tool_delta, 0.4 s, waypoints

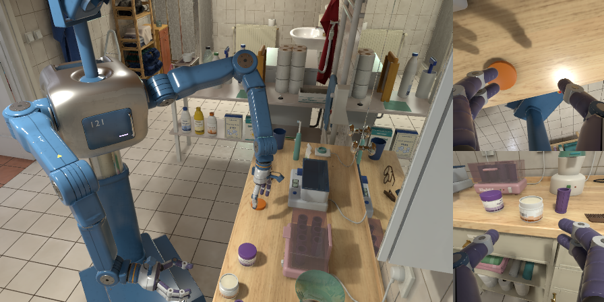R -131 883 644, 98 21 1, 1 0 -100, 80, tips 0 -49 146, 12 47 147, -12 48 147. L 125 848 986, -4 100 -7, -47 -8 -88, 80, tips 0 49 145, 12 -48 147, -12 -48 146. Camera 1733, 0 54 84, 100 1 0

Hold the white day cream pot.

R500501500500500500501t500500500i500500500m500500500 L490495505510500500501t500500500i500500500m500499500
